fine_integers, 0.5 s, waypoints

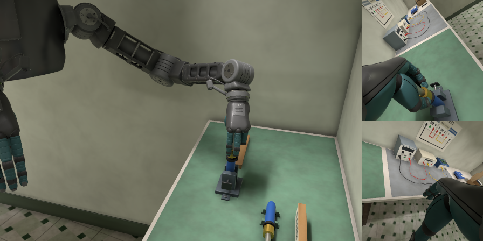R 604 -84 286, 0 0 -100, 100 0 0, 96, tips 15 -12 123, 21 106 124, 4 106 125, -13 107 122. L 578 470 135, -1 0 -100, -83 56 1, 20, tips 16 -29 124, 24 -63 125, 6 -64 125, -10 -42 57. Base. Camera 1217 -104 633, -76 48 -43, 53 85 0
60419,-8437,28594,-22218,-22210,7,9600,1494,-1202,12307,2111,10564,12424,395,10632,12533,-1254,10668,12163,57836,46985,13491,14700,-27673,-143,1988,1575,-2890,12420,2358,-6319,12486,595,-6437,12495,-1045,-4153,5703,0,0,0

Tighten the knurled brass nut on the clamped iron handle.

60507,-8437,28654,-22218,-22212,3,9600,1492,-1200,12307,2112,10562,12425,393,10631,12533,-1256,10666,12164,57981,46987,13581,813,-31402,56,470,1247,-4092,12107,2257,-5938,12382,597,-5880,12300,-1045,-4251,5591,1,3,3
